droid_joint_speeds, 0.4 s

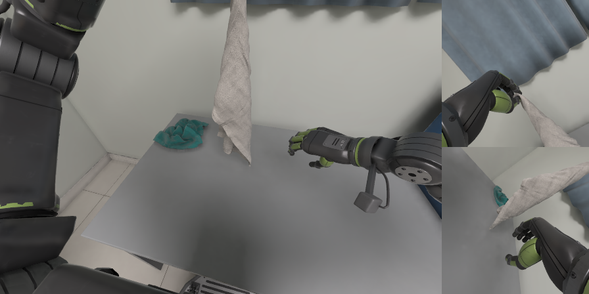R joints 60 62 -50 131 68 -57 -4, 447 -147 990, 44 4 -90, 40 88 24, 45, tips 15 17 124, 21 77 125, 4 77 125, -12 77 122, -28 80 109. L joints 114 28 -60 95 49 -86 51, 546 87 1359, 66 -8 -74, -74 10 -67, 0, tips 16 -45 122, 24 -57 126, 4 -56 125, -12 -51 122, -28 -53 109. Torso joints 366. Base. Head 13 45. Camera 102 17 1337, 69 15 -71, 22 -98 0

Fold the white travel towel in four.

[-0.05, 0.13, 0.06, -0.04, 0.07, 0.02, 0.15, 0.52, 0.000, 0.000, 0.000, 0.000, 0.000, 0.000, 0.000, 0.000, 0.000, 0.000, 0.000, 0.000, 0.000, 0.000, 0.000, -0.14, 0.04, 0.14, -0.01, 0.28, 0.27, -0.28, 1.00, 0.000, 0.000, 0.000, 0.000, 0.000, 0.000, 0.000, 0.000, 0.000, 0.000, 0.000, 0.000, 0.000, 0.000, 0.000, 0.000, 0.000, 0.000, 0.000, 0.00, 0.00]
